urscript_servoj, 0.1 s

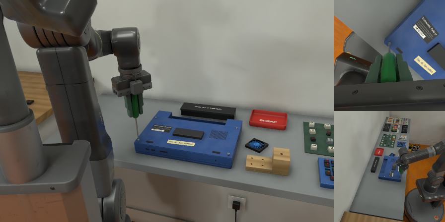R joints 0 5 100 0 75 -30, 386 -64 975, 0 0 -100, 49 -87 0, 24. Torso joints 326. Base. Camera -486 -192 1438, 88 3 -47, 0 -100 -5
servoj([-0.0029, 0.0916, 1.7382, 0.0011, 1.3082, -0.5150])
rq_move(200)
set_torso([0.326])
set_base([0.000, 0.000, 0.0000])

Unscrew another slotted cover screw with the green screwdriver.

servoj([-0.0059, 0.0913, 1.7398, -0.0011, 1.3070, -0.0051])
rq_move(255)
set_base([0.000, 0.000, -0.0001])
